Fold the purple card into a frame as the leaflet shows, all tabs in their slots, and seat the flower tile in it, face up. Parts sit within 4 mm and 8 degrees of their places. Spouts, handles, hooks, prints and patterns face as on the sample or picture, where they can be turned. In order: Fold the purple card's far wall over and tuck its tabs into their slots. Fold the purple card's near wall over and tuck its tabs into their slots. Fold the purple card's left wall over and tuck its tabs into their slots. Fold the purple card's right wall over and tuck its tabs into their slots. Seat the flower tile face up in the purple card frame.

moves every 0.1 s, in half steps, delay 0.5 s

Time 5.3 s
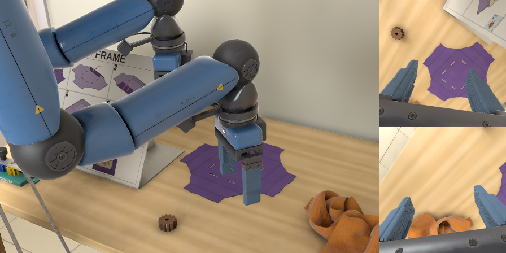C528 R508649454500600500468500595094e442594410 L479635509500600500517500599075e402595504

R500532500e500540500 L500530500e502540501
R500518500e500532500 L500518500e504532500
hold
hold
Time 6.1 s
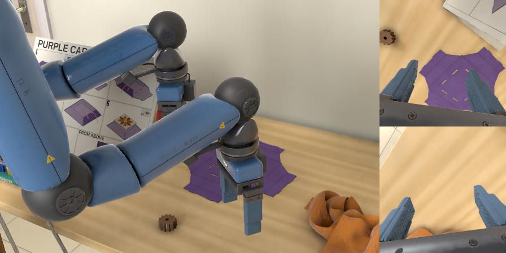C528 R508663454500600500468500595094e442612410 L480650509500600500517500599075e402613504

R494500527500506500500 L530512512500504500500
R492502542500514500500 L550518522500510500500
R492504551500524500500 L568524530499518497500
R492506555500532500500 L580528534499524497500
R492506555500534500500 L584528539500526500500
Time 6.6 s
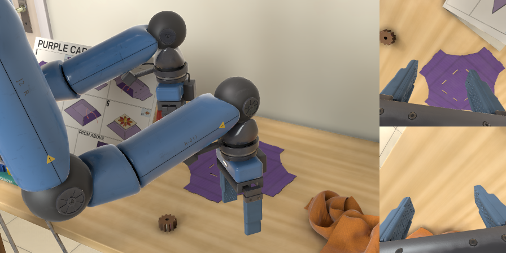C528 R508663454500600500468500595094e442612410 L479650509500600500517500599075e402613504

R492508555500534500500 L585524541500526500500
R489510556502534501500 L584520546498526499500
R489510556502536501481 L581516548498526499500
R491510557500536500500 L578512549499524502500
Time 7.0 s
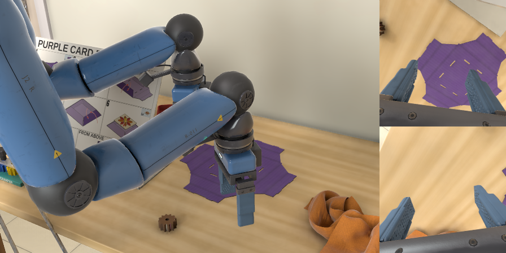C528 R506664462500600500479500598094e444611413 L490654513501600500524500597075e412611505

R489510556500534500500 L571512545499522502500
R490510554501534498500 L560512541499518502500
R490510554501534498500 L547514531500510500500
R489510556502534501500 L532514521500504500500
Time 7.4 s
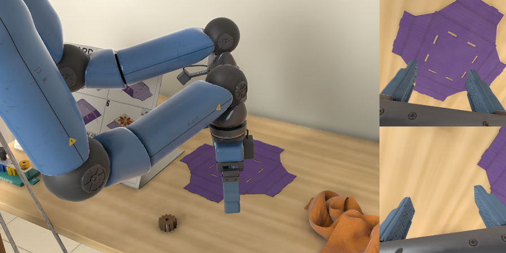C528 R505665474500600500505500600094e447609419 L508660522500600498543501590075e430606509

R489510556502534501500 L516512512
R490510554501534498500 L507506504
R490510550501530498500
R492510546502524501500 L498500499
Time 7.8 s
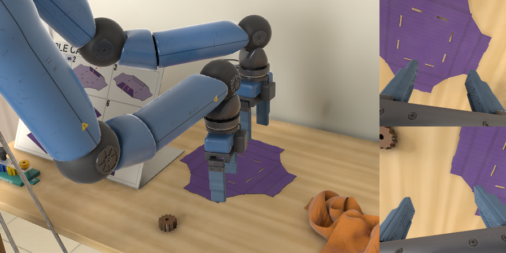C528 R502668487500600499532501595094e450607426 L524663532498600497558504582075e448595516

R493512540502516501500
R493516533
R495514520
R500506509
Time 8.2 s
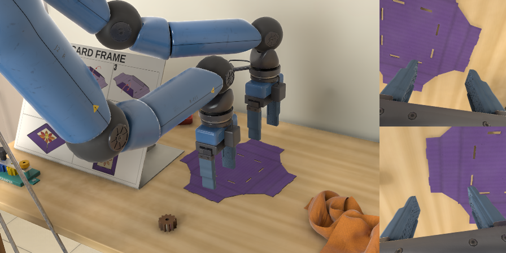C528 R500671499500600500555500583075e453603435 L529665535497600497559504581075e454590518

hold
hold
hold
hold
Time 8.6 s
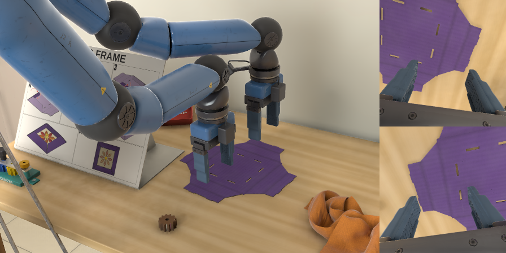C528 R498674508500600500565500576075e456599442 L529665535498600497559504581075e454590518

R497514501
R497526501
R499528502
R500524500
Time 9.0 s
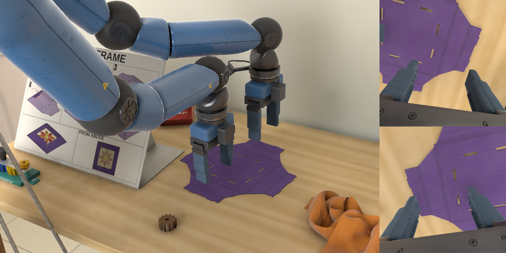C528 R498675509500600500565500576075e456598444 L529665535498600497559504581075e454590518

R498520499
R499516497
R499508490500498500500
R496504475
